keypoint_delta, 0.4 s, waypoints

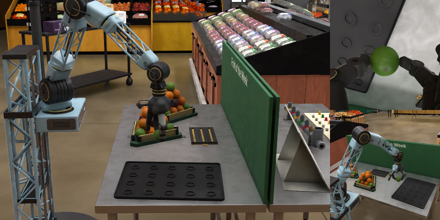R -28 691 1975, 1 100 -1, -25 1 97, 51, tips 0 -39 176, 30 98 175, 0 35 178, -30 94 176. Base. Camera 845, 0 28 96, 100 1 0

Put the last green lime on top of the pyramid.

R479467651489500514510499488t500506498i500500500m500490498r500500500 B500500500
